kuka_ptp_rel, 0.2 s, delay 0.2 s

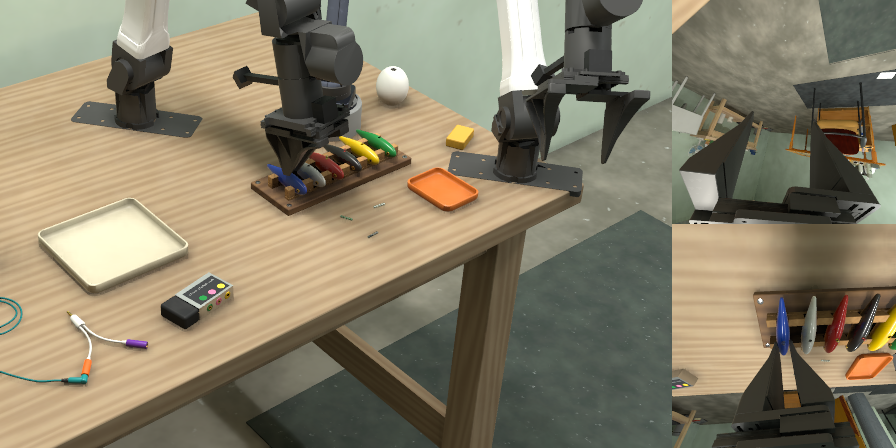R joints 62 12 106 50 90 0, 215 -12 53, 9 18 -98, -88 47 1, 15. L joints -24 -37 125 54 82 -5, 268 370 165, 61 12 -78, -26 96 -6, 75. Camera 1527 302 886, -81 -15 -57, -21 98 3

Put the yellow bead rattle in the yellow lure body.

R: PTP_REL {A1 0.70, A2 0.44, A3 -2.87, A4 3.08, A5 0.14, A6 0.99}
